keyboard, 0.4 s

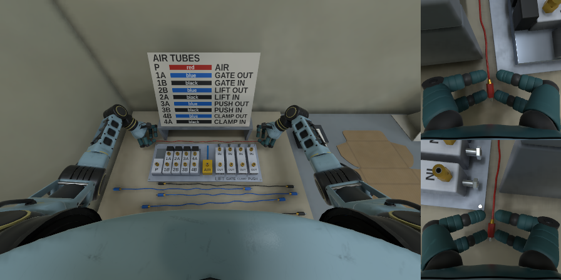R 258 656 372, -46 89 -5, -11 0 99, 11, tips 19 -15 107, 19 13 107, -19 13 107, -19 -13 107. L -294 657 373, 46 88 -6, -12 -1 -99, 12, tips 19 15 107, 19 -13 106, -19 -13 106, -19 13 106. Base. Head 0 60. Camera 680, 0 87 49, 100 0 0

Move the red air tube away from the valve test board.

R> f16 z3 thumb 0 1 1 index 0 2 1 middle 0 2 1 ring 0 -2 1 L> f16 thumb 0 -1 0 ring 0 1 1
